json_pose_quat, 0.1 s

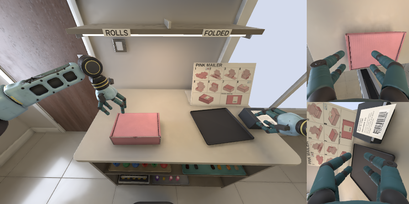R 452 -524 140, 79 1 -62, -60 -23 -77, 27, tips 19 -22 131, 19 22 131, -19 22 131, -19 -22 131. L 490 183 165, -1 -18 -98, -3 -98 18, 60, tips 19 38 131, 19 -38 131, -19 -38 131, -19 38 131. Base. Head 0 41. Camera 137 0 524, 75 0 -66, 0 -100 0
{"right": {"position": [0.452, -0.524, 0.140], "rotation": [0.274, -0.705, 0.558, -0.341], "gripper": 0.027, "thumb": [0.019, -0.022, 0.131], "index": [0.019, 0.022, 0.131], "middle": [-0.019, 0.022, 0.131], "ring": [-0.019, -0.022, 0.131]}, "left": {"position": [0.490, 0.183, 0.165], "rotation": [0.088, 0.996, -0.015, -0.003], "gripper": 0.060, "thumb": [0.019, 0.038, 0.131], "index": [0.019, -0.038, 0.131], "middle": [-0.019, -0.038, 0.131], "ring": [-0.019, 0.038, 0.131]}, "base": [0.000, 0.000, 0.000], "head": [0.000, 0.720]}

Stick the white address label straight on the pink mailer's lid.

{"right": {"position": [0.423, -0.602, 0.125], "rotation": [0.328, -0.633, 0.605, -0.355], "gripper": 0.028, "thumb": [0.019, -0.021, 0.131]}, "left": {"rotation": [0.087, 0.996, -0.014, -0.002], "thumb": [0.019, 0.039, 0.131], "index": [0.019, -0.039, 0.131]}, "head": [0.003, 0.721]}
